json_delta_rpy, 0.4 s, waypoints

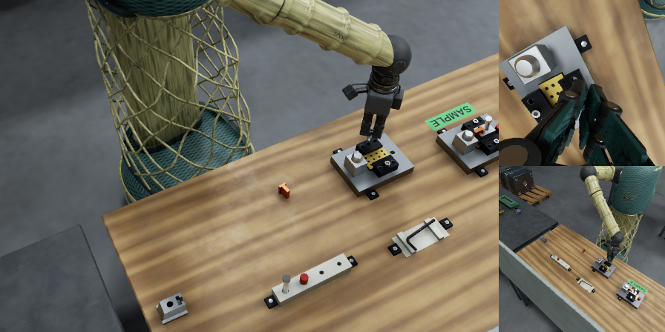R 762 104 101, 0 1 -100, -59 81 1, 6. Base. Camera 1289 -683 1123, -48 38 -79, 62 79 0

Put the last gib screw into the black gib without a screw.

{"arm": {"position": {"x": 0.1, "y": 0.2, "z": -0.4}, "rotation": {"roll": -0.3, "pitch": -0.4, "yaw": 49.9}, "grip": 0.00}, "base": {"forward": -0.6, "left": 0.0, "turn_left": 0.0}}
